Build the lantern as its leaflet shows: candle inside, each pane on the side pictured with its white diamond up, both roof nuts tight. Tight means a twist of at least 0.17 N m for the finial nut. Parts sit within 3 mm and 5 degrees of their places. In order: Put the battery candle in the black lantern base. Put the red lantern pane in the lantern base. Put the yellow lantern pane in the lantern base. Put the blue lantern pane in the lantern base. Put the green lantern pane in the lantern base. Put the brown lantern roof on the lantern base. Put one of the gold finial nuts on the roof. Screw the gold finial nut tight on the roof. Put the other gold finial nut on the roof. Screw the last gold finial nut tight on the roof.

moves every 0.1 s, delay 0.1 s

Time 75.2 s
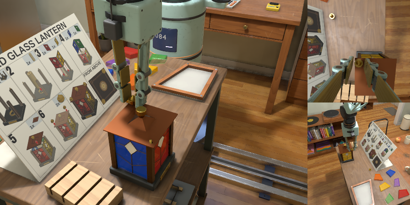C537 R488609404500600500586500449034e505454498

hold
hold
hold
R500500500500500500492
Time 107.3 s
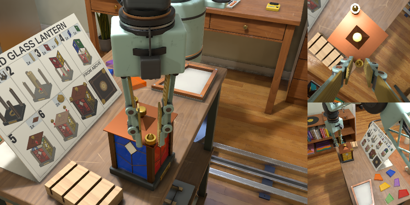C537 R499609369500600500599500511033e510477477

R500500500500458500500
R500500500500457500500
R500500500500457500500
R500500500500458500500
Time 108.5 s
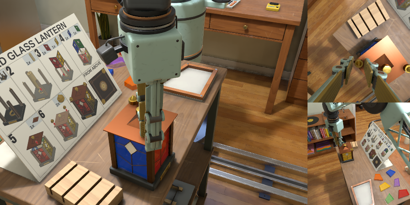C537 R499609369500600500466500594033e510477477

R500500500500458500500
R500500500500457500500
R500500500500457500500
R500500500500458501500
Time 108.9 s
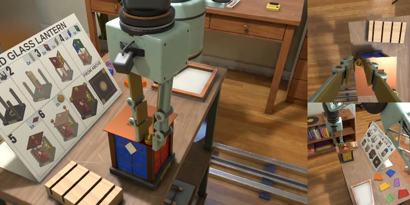C537 R499609369500600500422501562033e510477477

R500500500500458501500
R500500500500458500500
R499500500500458500500
R500500500500458500500
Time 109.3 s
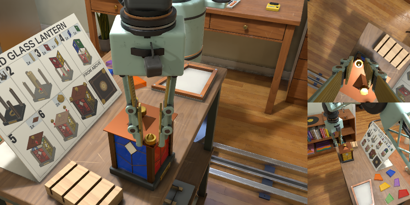C537 R499609369500600500400500504033e510477477

R501500500500458500500
R500500500500458500500
R499500500500458500500
R500500500500458500500
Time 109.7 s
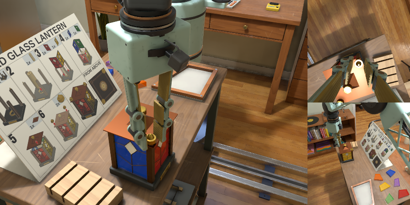C537 R499609369500600500416500445033e510477477

R500500500500458500500
R500500500500458500500
R500500500500458500500
R500500500500458500500
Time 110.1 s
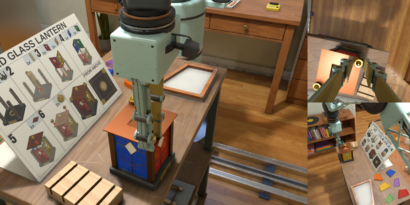C537 R499609369500600500471500404033e510477477

R500500500500458500500
R500500500500458500500
R500500500500458500500
R500500500500458500500
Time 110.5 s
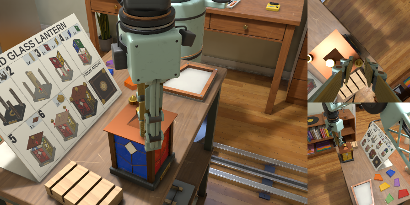C537 R499609369500600500533500405033e510477477

R500500500500458500500
R500500500500458500500
R500500500500458500500
R500500500500465500485
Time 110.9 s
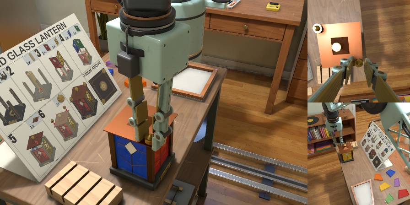C537 R499609369500600500582500442033e510477477

R500500500500482500500
hold
hold
hold
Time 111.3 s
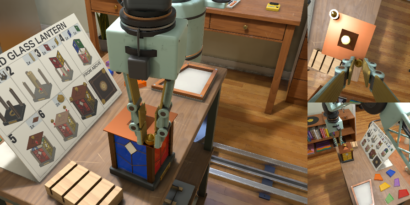C537 R499609369500600500596500471024e510477477

R500500500500500500492
hold
hold
R500500500500517500500
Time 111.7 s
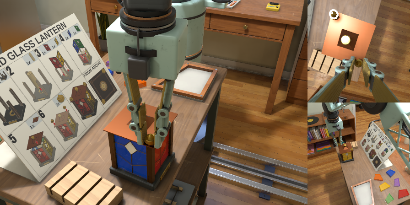C537 R499609369500600500596500471023e510477477

R500500500500535500500
R500500500500543500500
R500500500500542500500
R500500500500542500500
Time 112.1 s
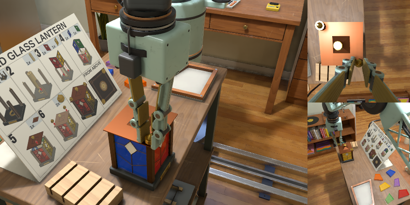C537 R499609369500600500576500435023e510478477

R500500500500542500500
R500500500500542500500
R500500500500542500500
R500500500500542500500
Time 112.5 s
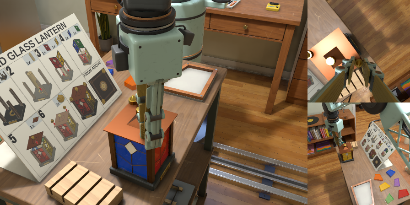C537 R499609369500600500524500403023e510478477

R500500500500543500500
R500500500500543500500
R500500500500542500500
R500500500500542500500
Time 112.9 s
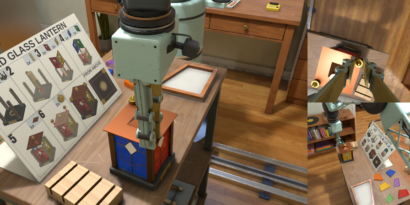C537 R499609369500600500463500407023e510477477

R500500500500542500500
R500500500500542500500
R500499499500542500500
R500499499500542500500
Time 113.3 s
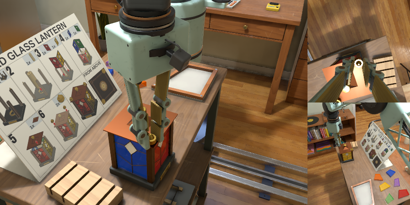C537 R499609369500600500420500440023e510477477

R500499499500542500500
R500499499500542500500
R500499499500542500500
R500499499500543500500
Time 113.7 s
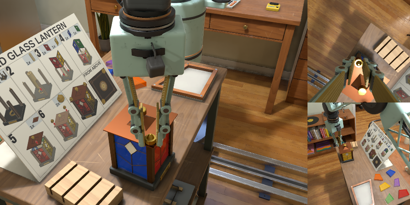C537 R499609369500600500400500505023e510477477

R500499499500543500500
R499499499500542501500
R499499499500542501500
R499499500500542500500
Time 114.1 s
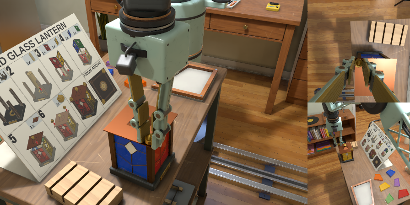C537 R499609369501600500418500557023e510478477

R500499500499542500500
R500499500499542500500
R500499500500542500500
R499499500500542500500
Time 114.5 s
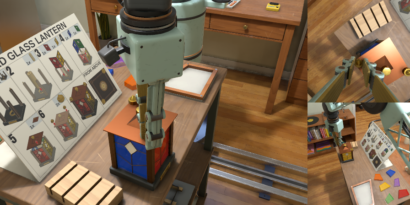C537 R499609369500600500474500596023e510477477

R499499500500542500500
R499499500500543500500
R499499500500543500500
R500499500500542500500
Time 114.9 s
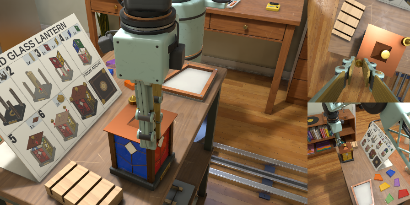C537 R499609369500600500535500594023e510477477

R500499500500542500500
R499499500500542500500
R499499500500542500500
R499499500500542500500
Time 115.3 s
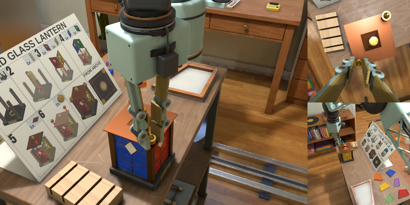C537 R499609369500600500579500562023e510477477

R500499500500537500510
R500499500500522500500
hold
hold
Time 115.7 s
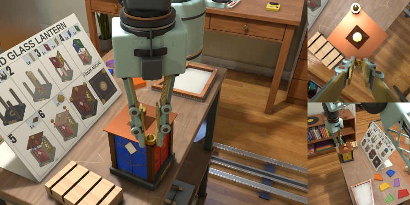C537 R499609369500600500600500509025e510477477

hold
hold
R500500500500495500500
R500500500500480500500
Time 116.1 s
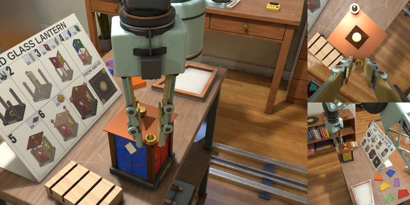C537 R499609369500600500600500508033e510477477

R500500500500465500500
R500500500500459500500
R500500500500458500500
R500500500500458500500
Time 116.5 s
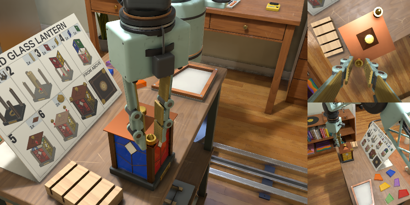C537 R499609369500600500584500555033e510477477

R500500500500458500500
R500500500500459500500
R500500500500459500500
R500500500500459500500
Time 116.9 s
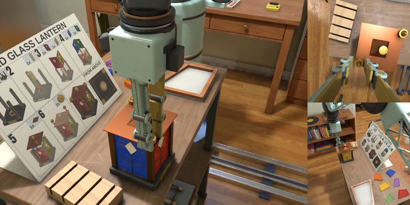C537 R499609369500600500536500593033e510477477

R500500500500459500500
R500500500500459500500
R500500500500458500500
R500500500500458500500
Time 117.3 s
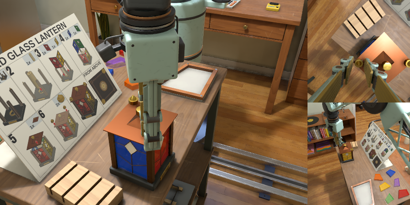C537 R499609369500600500484500599033e510477477

R500500500500459500500
R500500500500459500500
R500500500500459500500
R500500500500458500500
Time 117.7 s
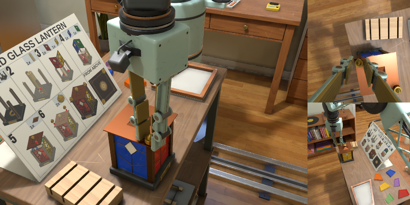C537 R499609369501600500425500566033e510477477

R500500500500458500500
R500500500500459500500
R500500500500464500485
R500500500500479500500
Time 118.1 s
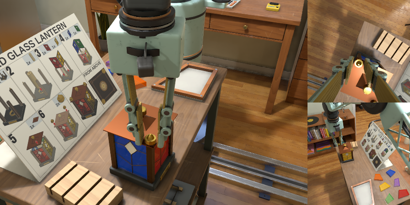C537 R499609369500600500401500511033e510477477

hold
hold
hold
hold
R500500500500500500492
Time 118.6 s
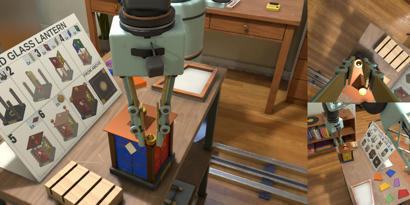C537 R499609369500600500400500499023e510477477

hold
hold
R500500500500517500500
R500500500500534501500
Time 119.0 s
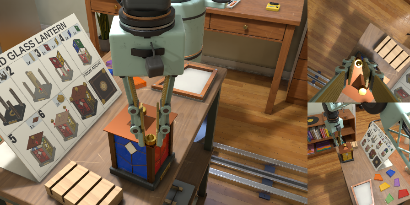C537 R499609369500600500400500499023e510477477

R500500500500542501500
R500500500500542500500
R500500500500541500500
R500500500500541500500
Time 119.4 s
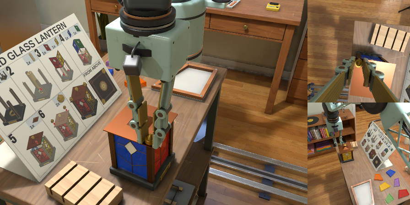C537 R499609369500600500411500545023e510477477

R500500500500541500500
R500500500500541500500
R500500500500541500500
R500500500500542500500
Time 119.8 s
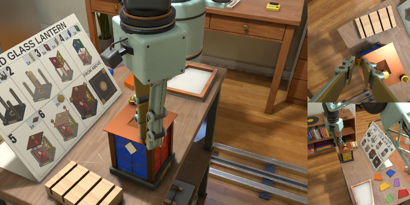C537 R499609369500600500452500588023e510477477

R500500500500542500500
R500500500500542500500
R500500500500542500500
R500500500500542500500
